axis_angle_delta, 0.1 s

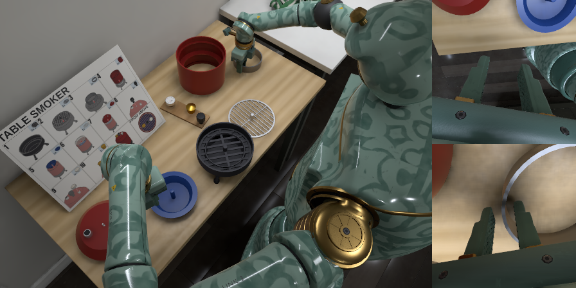R 515 -426 823, 0 0 -100, -1 -100 0, 25. L 427 296 1055, -1 1 -100, -50 -86 0, 36. Base. Camera 150 464 1812, 24 -45 -86, -88 -48 1

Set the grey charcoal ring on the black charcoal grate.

right position: -0.1 0.0 0.0; rotation: -0.77 -0.63 0.03 0.1; gripper: 0.0
left position: 0.0 0.0 0.0
